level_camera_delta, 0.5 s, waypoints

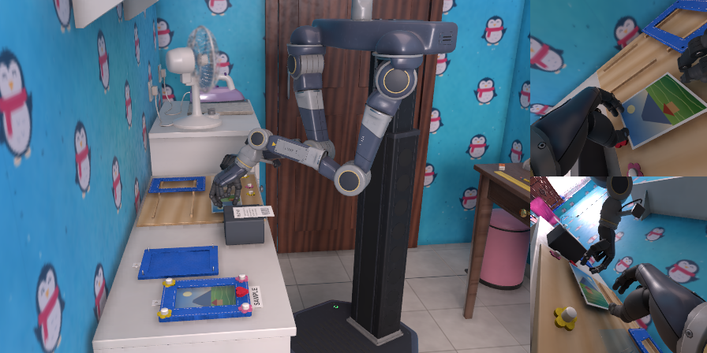R -130 579 1614, -47 65 -60, -20 -74 -64, 25, tips 15 27 124, 24 67 125, 7 67 125, -10 41 66, -21 39 60. L -123 592 1459, 2 100 3, 99 -3 11, 30, tips 15 -24 124, 24 -70 125, 6 -70 126, -10 -40 67, -21 -39 60. Base. Camera 640, 0 33 94, 100 0 0

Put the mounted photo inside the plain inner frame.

R504511499500499499501t501500500m500500500r500500500l500500499 L500500500500500500501t500500500i500500500m500500500r500500500l500500500 B500500500
